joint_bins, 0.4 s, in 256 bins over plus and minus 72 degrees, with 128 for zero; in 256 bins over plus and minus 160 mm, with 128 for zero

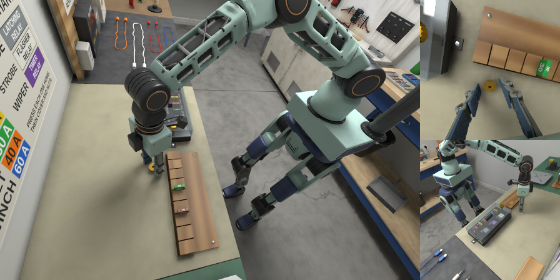R joints 21 64 38 66 -37 62 -2, 656 -20 905, -2 1 -100, -33 94 2, 46. Torso joints 419. Base. Camera 722 289 1445, -40 -50 -77, -90 38 21

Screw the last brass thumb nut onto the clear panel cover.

128 128 128 128 128 128 128 11 128 128 128 128
